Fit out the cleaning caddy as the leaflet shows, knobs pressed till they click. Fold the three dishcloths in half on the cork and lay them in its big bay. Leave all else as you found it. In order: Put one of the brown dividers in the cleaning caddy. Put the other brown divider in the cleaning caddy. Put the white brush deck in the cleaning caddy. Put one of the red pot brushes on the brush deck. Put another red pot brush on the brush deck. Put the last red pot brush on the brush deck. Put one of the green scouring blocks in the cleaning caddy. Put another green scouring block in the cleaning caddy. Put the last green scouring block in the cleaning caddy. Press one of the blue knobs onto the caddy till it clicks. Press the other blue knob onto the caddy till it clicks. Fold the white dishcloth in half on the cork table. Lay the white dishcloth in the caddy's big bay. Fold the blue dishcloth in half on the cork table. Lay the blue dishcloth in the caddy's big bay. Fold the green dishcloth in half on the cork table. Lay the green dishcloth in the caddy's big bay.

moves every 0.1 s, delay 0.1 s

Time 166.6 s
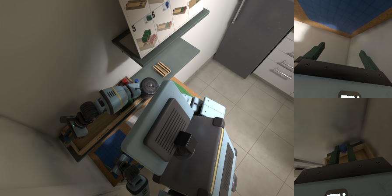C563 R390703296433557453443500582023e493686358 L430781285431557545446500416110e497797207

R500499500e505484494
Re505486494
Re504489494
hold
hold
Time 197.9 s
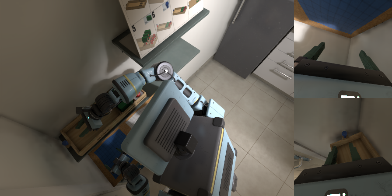C563 R409696304431556454445500583038e510668371 L431781285431557545446500416110e497797207

hold
hold
B498498500
B494494499
B490489498
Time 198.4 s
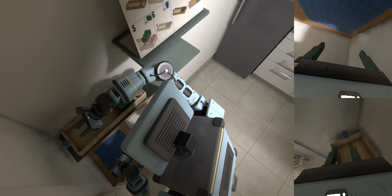C563 R409696303432557454444500583038e511668372 L431781285431557545446500416110e498797208

B486484497
B482479496
B478476496
B475473495
B473470495
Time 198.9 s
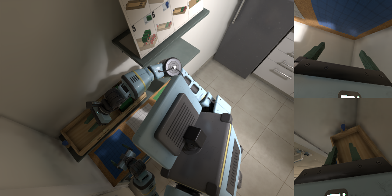C563 R422696312431557455445500584038e527668380 L443781294432557546445500417110e511797216

B470467494
B468465494
B467464494
B466463494
B466463493
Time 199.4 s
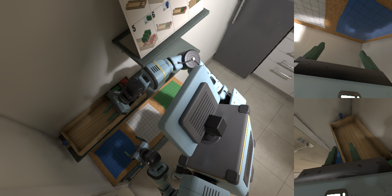C563 R445696326430557457447500585038e552668392 L466781307433557547443500418110e533797229

B466463493
B467463493
B468465494
B470467494
B472469495
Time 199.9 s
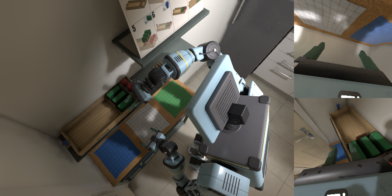C563 R471696341429557458450500586038e578668404 L491781322434557549441500419110e555797241

B475472495
B478475496
B481479496
B485483497
B489488498
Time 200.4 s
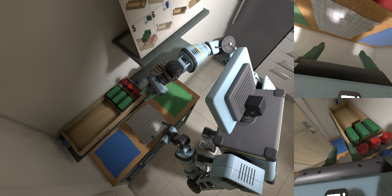C563 R488696351428557460451500587038e596668411 L509781331435557550439500421110e570797249

R498501500 B493492499
hold
hold
hold
hold
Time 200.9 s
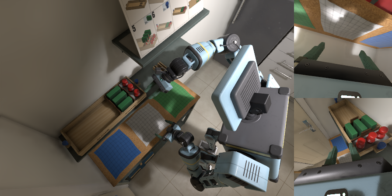C563 R491696353428557460451500587038e598668413 L512781333435557550439500421110e572797250

hold
hold
Re497507505
Re492516509
Re491521511
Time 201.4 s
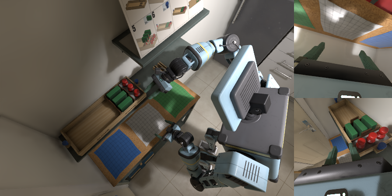C563 R492696353428557460451500587038e597671414 L512781333435557550439500421110e572797250

Re490522510
Re490523509
Re489525508
Re489526506
Re489526504
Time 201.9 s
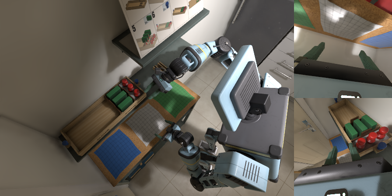C563 R492696353428557460451500587038e591684419 L512781333435557550439500421110e572797250

Re488527502
Re488527500
Re488528498
Re488528496
Re487528493
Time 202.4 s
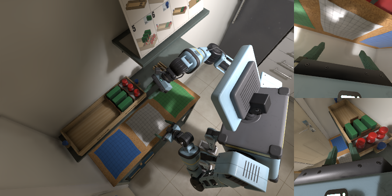C563 R492696353428557460451500587038e585699418 L512781333435557550439500421110e572797250

Re488526491 Le499501501
R500502500e492520493
hold
hold
R500501500
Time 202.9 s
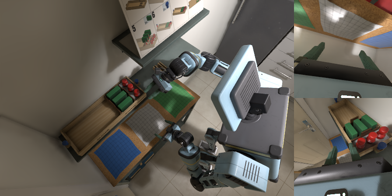C563 R492696353428557460451500587038e581707416 L512780333435557550439500421110e572797250

hold
R500500500500500499526 L499500500500500500460
R506502498501498497500 L495501498496504500460
R513504495504496495500 L489501495492509500460
R517505493505494493500 L486501493490512499472
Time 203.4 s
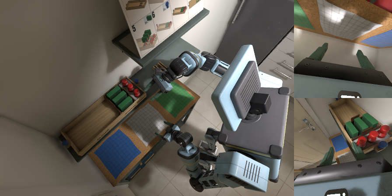C563 R494697352432560459449500586064e581706416 L510781332438560551434496425077e568795248

R518505493505494492500 L485501493489513499500
R518505494505494492500 L485501493489513499500
R518505494505494492500 L486501493489512499500
R518505493505494492500 L486501493489512500500
R517506493505494492500 L485501492489512500500
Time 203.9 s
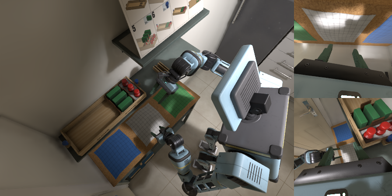C563 R504700349446573459439500579064e581702414 L502782328451572550419483444063e554787243

R514517497506495493500 L486502494489513499500
R510530501507497494500 L487503497489514499500
R508538504508498494500 L488503498488514499500
R508539504508498495500 L488503499488514499500
R508538504508498495500 L488503498488513499500
